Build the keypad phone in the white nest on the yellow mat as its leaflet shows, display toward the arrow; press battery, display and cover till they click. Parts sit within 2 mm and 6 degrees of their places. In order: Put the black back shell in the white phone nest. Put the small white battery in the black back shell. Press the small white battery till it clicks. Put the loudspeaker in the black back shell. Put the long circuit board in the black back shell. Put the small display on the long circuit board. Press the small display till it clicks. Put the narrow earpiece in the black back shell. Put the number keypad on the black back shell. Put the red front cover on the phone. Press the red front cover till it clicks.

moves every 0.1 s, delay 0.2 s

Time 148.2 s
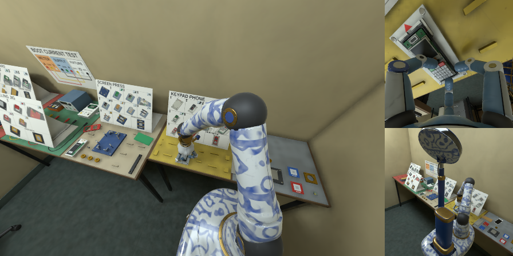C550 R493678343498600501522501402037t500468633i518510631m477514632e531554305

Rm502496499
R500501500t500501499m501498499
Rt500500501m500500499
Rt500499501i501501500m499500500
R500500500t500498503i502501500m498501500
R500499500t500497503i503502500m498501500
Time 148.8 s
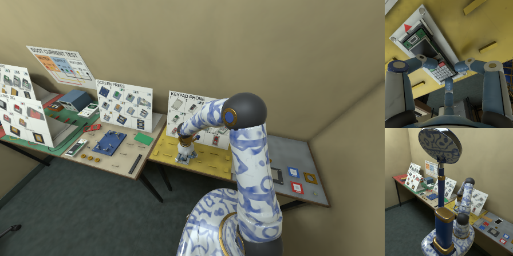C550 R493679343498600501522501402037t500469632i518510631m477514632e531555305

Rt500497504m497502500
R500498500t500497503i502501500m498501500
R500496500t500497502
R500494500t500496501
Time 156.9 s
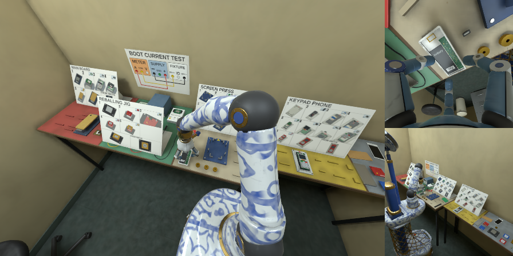C550 R493670343498600501522501402060t500462640i533519639m467519640e534550300

R498500541499514501500
R498501550499517502500
R498501553499518502500
R498502552499517502500
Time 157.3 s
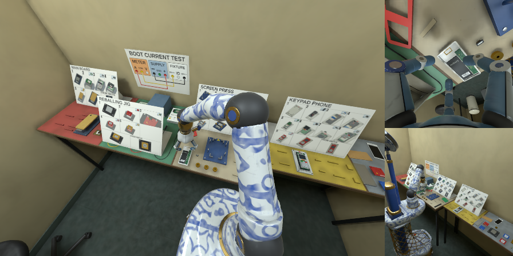C550 R492670358497600500505500400060t500462640i533519640m467519640e533556306

R497504547499516502500
R499507538499513501500
R499510528500510501500
R499510517501506501500
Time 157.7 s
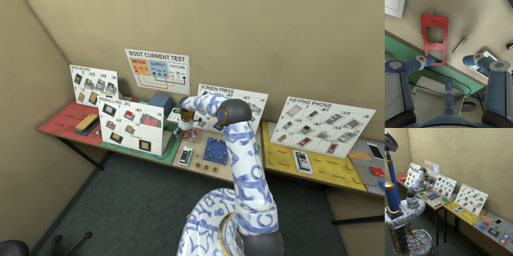C550 R491671379494600498480497402060t500462640i533519640m467519640e532569317

R499508508
R500505502
hold
hold
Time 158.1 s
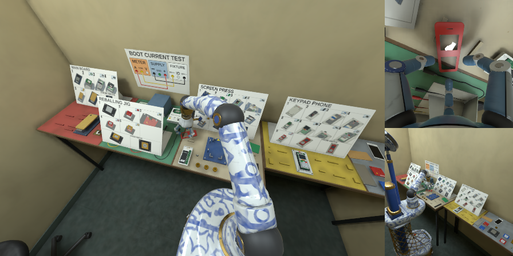C550 R491675385493600498473496404060t500462640i533519640m467519640e530577322

hold
hold
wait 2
R501503500504501502500
R502507500507502503500
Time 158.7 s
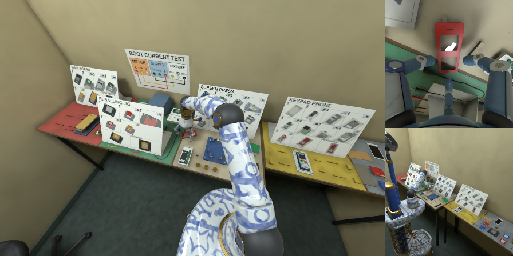C550 R491675385493600498473497404060t500462640i533519640m467519640e530577322

R502508499507501503500
R501508500505501502500
R501506500
R501504500
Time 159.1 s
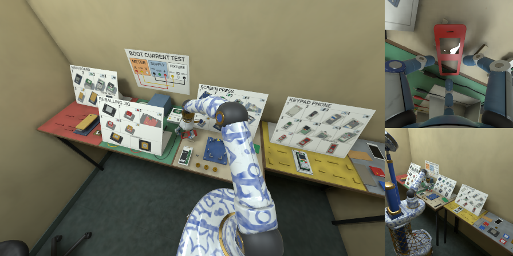C550 R491678385489599508471504404060t500462640i533519640m467519640e532574321

hold
hold
R500500499
hold
hold
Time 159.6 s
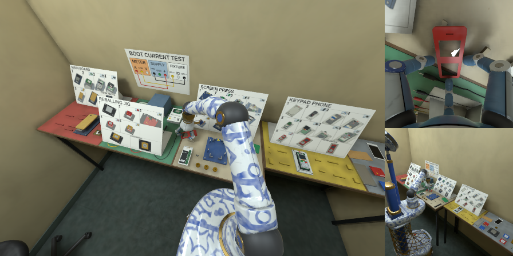C550 R492679385489599508471505404060t500462640i533519640m467519640e532574321

hold
R500501500501499500500t500504496i496497494m504497494
R499502499502499501500t500505494
R500502499503500501500i496497494m504497494
R500502499i496498497m504498497
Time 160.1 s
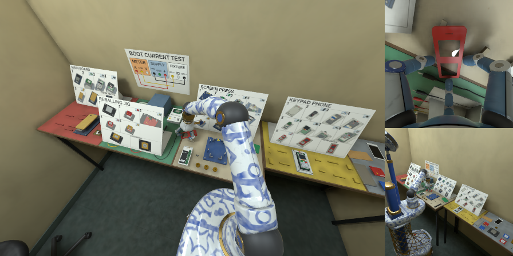C550 R491680385489599508471505404058t500463639i532519639m468519639e532574321

R500501500501500500500i499500500m504498498
Rt500501500i499499500m501500500
Rt500500503i496497498m502499499
Rt500501503m502499499
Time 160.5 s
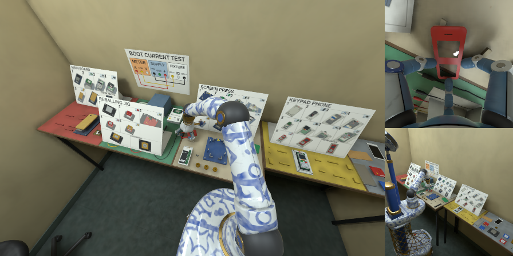C550 R491680385488599511471508404049t500466634i528517633m473515633e532573320

Rt500503501i494495497m504498498
Rt500505497
Rt500505497
R500498500i495495498
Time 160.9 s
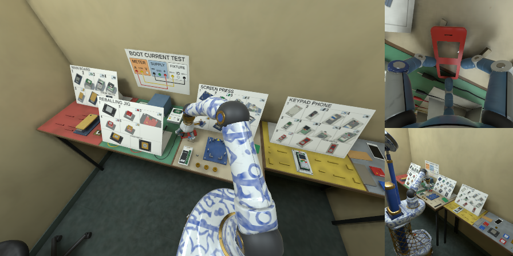C550 R491680385488599511472508404048t500465637i528517633m475514632e532573320

R500494500
R500491500
R500489500i497494499
R500489500
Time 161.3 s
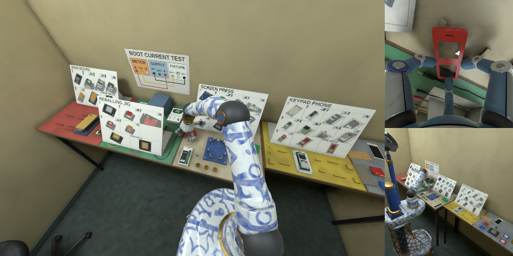C550 R491679385488599511472508404046t500465636i527518633m478513631e532572320

R500491500
R500494500
hold
hold
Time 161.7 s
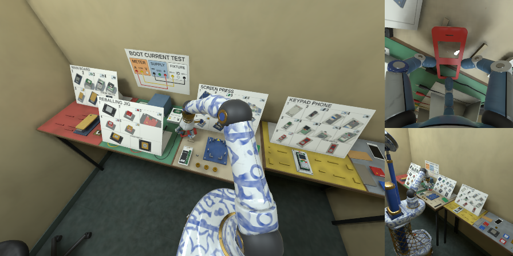C550 R491675385488599511471508404046t500465636i528518634m478513631e533570319

hold
R502490500500501500500
R505480499499504501500e501488491
R516470495498514502500e506479485
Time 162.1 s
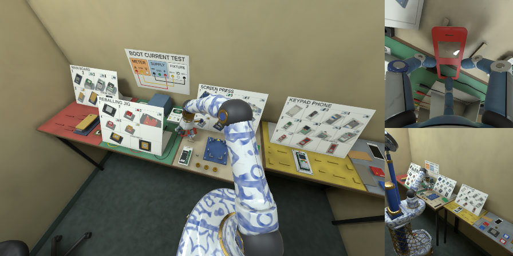C550 R491674385488599511471508404046t500465636i528518634m478513631e533570318

R529467491496525502500
R543473488493535503500
R549484486492542503500
R553493485492545503500
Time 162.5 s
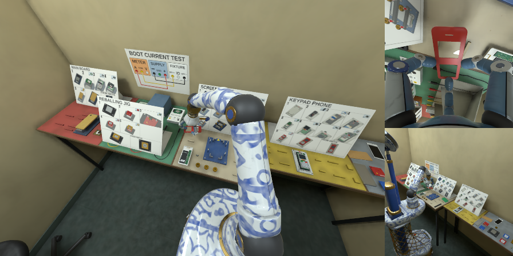C550 R500662382488599511447503415046t500465636i528517634m478513631e536561313

R554498484492546503500
R554500484492546503500
R554500484492546502500
R553500484492546501500
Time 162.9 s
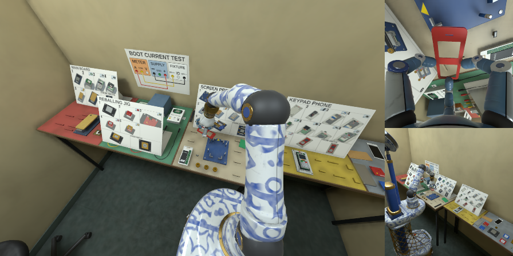C550 R523659376489599508406492467046t500465636i528517634m478513631e543553305

R554500484492546501500
R553499485492545501500e507496495
R553500485492545501500e506498497
R552500484492545500500
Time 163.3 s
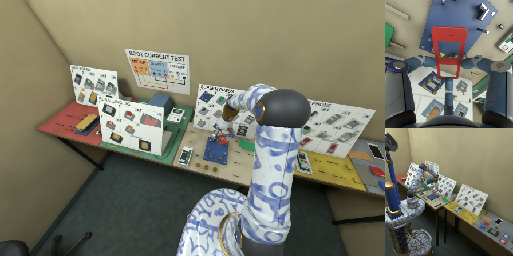C550 R546659369490599504407489536046t500465636i528517634m478513631e548550301

R553500484492546499500
R553500484493545499500
R554500485493545499500
R554499485493546498500
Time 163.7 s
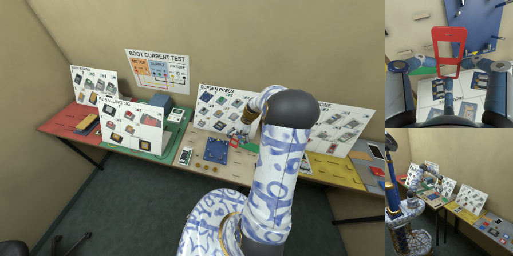C550 R569659362490599500452495587046t500465636i528517634m478513631e552549300

R553500484493546498500
R553500484493546498500
R553500484493545497500
R554500484493546496500
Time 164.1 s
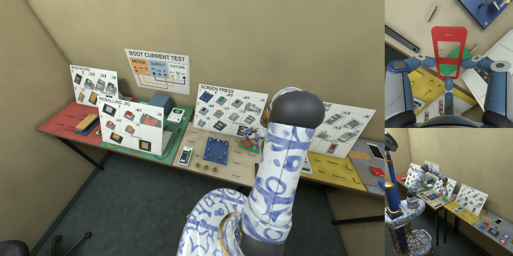C550 R595659354490599496527506596046t500465636i528517634m478513631e559552303

R552500485494545496500e513516514
R554500484494546496500
R553500485494545496500
R553501484494545495500
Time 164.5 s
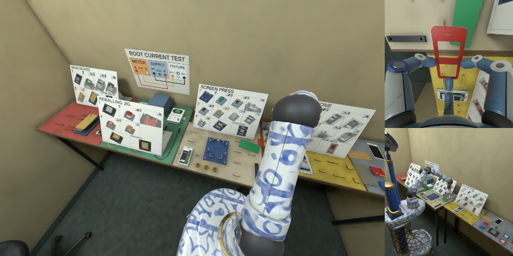C550 R615659348491599493577511563046t500465636i528517634m478513631e563557307

R553501484494545494500
R553501484494546494500
R552503484494545494500
R551510485495543494500
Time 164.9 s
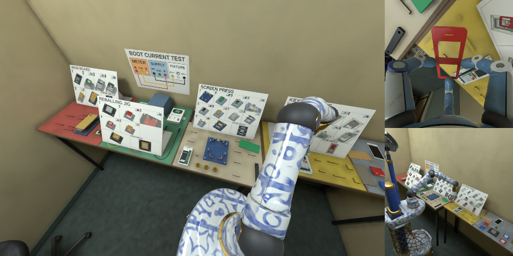C550 R638659341492599490600508499046t500465636i528517634m478513631e573567312

R546517487495539494500
R534524489496530495500
R521527493498518496500
R510522497500509498500
